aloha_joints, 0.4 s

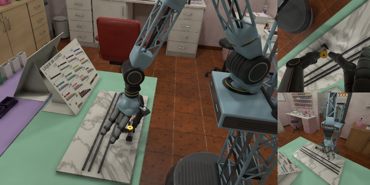R joints -26 30 -3 125 5 24 -31, 538 209 90, 1 1 -100, 64 77 1, 28, tips 0 -27 176, 30 120 161, 0 25 178, -30 123 159. Torso joints 516. Camera 421 944 778, 10 -82 -56, -99 -15 5
[-0.460, 0.524, -0.059, 2.185, 0.079, 0.425, -0.538, 0.18, 0.000, -0.027, 0.176, 0.030, 0.120, 0.161, 0.000, 0.025, 0.178, -0.030, 0.123, 0.159, 0.516]

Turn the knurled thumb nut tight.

[-0.494, 0.527, -0.095, 2.182, 0.121, 0.427, -0.433, 0.05, 0.000, -0.024, 0.176, 0.030, 0.125, 0.156, 0.000, 0.021, 0.178, -0.030, 0.125, 0.157, 0.516]
